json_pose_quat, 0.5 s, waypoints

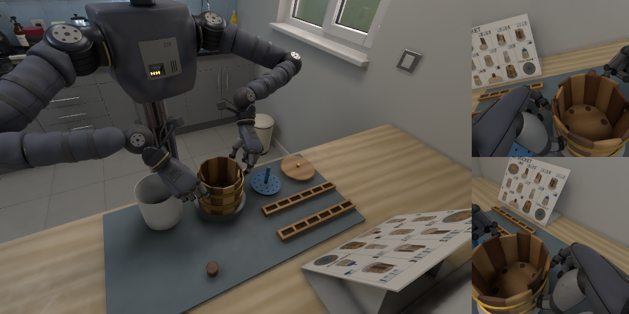R 464 -91 1019, -3 43 -90, 100 6 0, 34, tips 19 13 124, 15 80 125, 6 44 74, -10 40 66, -21 39 59. L 461 61 1020, -1 -40 -91, -100 2 0, 34, tips 19 -13 125, 16 -80 125, 6 -43 75, -10 -40 66, -21 -39 59. Base. Camera 843 -290 1530, -56 49 -67, 63 78 5
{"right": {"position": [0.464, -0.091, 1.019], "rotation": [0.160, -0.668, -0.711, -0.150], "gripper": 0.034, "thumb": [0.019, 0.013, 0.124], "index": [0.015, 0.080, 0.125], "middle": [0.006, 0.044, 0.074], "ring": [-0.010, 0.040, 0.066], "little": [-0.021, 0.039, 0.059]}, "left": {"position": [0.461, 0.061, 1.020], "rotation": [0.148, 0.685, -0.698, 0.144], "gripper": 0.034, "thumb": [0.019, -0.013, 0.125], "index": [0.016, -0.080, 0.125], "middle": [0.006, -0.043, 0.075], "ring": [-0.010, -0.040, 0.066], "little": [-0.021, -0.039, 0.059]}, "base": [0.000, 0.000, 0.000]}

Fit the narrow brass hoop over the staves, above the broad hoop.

{"right": {"position": [0.462, -0.104, 1.046], "rotation": [0.174, -0.660, -0.716, -0.146], "gripper": 0.035, "thumb": [0.017, 0.013, 0.124], "index": [0.015, 0.082, 0.125]}, "left": {"position": [0.464, 0.070, 1.049], "rotation": [0.145, 0.690, -0.693, 0.146], "gripper": 0.036, "thumb": [0.017, -0.012, 0.125], "index": [0.015, -0.082, 0.126], "ring": [-0.010, -0.040, 0.065], "little": [-0.021, -0.039, 0.060]}}
